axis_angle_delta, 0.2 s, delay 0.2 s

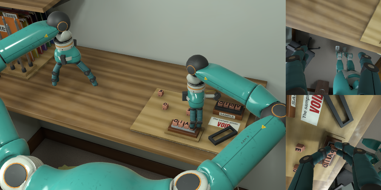R 484 -200 951, -9 3 -100, -98 -19 8, 10, tips 0 -15 146, 12 11 145, -12 14 147. L 490 224 1106, 0 0 -100, 0 -100 0, 126, tips 0 75 145, 12 -74 147, -12 -74 147. Camera -449 -288 1867, 74 21 -64, 20 -98 -9

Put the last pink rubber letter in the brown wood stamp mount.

right position: 0.0 0.0 -1.1; rotation: -0.03 -0.89 -0.45 0.1; gripper: 0.0; thumb: 0.0 0.3 -0.2; index: 0.0 0.0 0.0; middle: 0.0 -0.5 -0.2
left position: 0.0 0.0 0.0
